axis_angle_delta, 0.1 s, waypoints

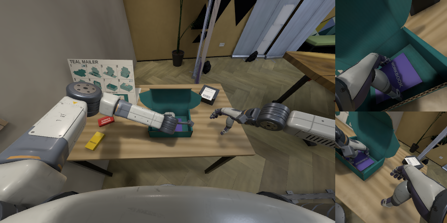R 420 -250 918, -7 25 -96, 96 27 0, 80, tips 15 -1 124, 21 95 125, 4 94 125, -12 95 122, -28 96 106. L 491 -20 796, 4 0 -100, -100 0 -4, 96, tips 14 15 122, 21 -103 125, 4 -101 126, -13 -102 122, -28 -99 105. Base. Head 0 52. Camera 125 0 1400, 62 0 -79, 0 -100 0

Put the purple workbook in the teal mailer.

right position: 0.1 0.0 0.0; rotation: -0.21 0.16 -0.97 0.5; gripper: 8.0; thumb: 0.0 0.0 0.0; index: 0.0 -0.1 0.1; middle: 0.0 -0.1 0.1; ring: 0.0 0.1 0.0; little: 0.0 0.1 0.0
left position: 0.0 0.0 -0.1; rotation: 0.70 0.71 -0.05 0.9; gripper: 8.9; thumb: 0.0 -0.4 0.1; index: 0.0 0.1 0.1; middle: 0.0 0.1 0.0; ring: 0.0 0.0 0.0; little: 0.0 0.0 0.0
base: 0.0 0.0 0.1
